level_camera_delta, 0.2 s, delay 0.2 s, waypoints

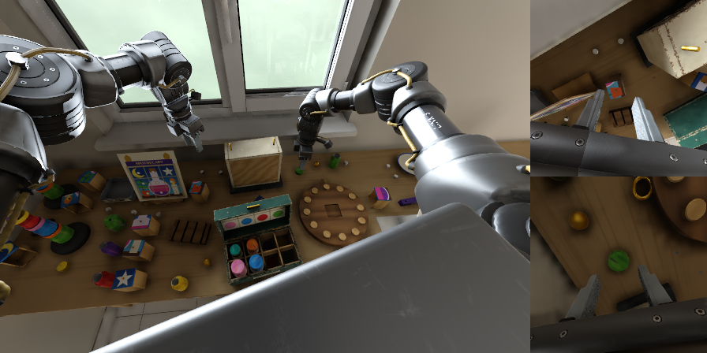R 160 651 547, 0 100 0, -8 0 -100, 55. L -241 464 464, 0 100 0, 82 0 -57, 42. Base. Head -20 54. Camera 726, 0 81 58, 100 0 0

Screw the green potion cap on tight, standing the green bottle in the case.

R500521500500500500500 L500500500 B500500500 E501500
